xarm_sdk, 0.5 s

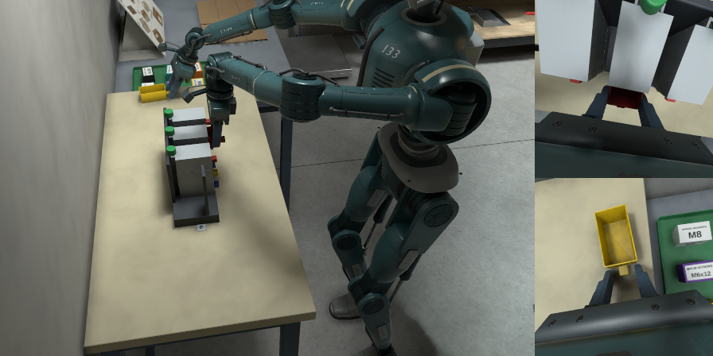R 633 -511 897, 50 5 -87, 11 -99 0, 38. L 518 -69 1024, 13 0 -99, -2 -100 0, 48. Base. Camera 584 1057 1875, -13 -73 -67, -98 18 0
right.set_servo_cartesian([632.7, -510.9, 896.8, 179.8, -30.1, 6.4])
right.set_gripper_position(291)
left.set_servo_cartesian([518.4, -69.3, 1023.5, 179.9, -7.7, -0.8])
left.set_gripper_position(369)
base.move(0.0, 0.0, 0.0)

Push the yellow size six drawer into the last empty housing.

right.set_servo_cartesian([633.4, -511.2, 896.7, 179.9, -30.1, 6.2])
right.set_gripper_position(57)
left.set_servo_cartesian([519.3, -69.5, 1022.5, 179.9, -7.7, -0.4])
left.set_gripper_position(469)
base.move(0.1, -0.2, 0.0)
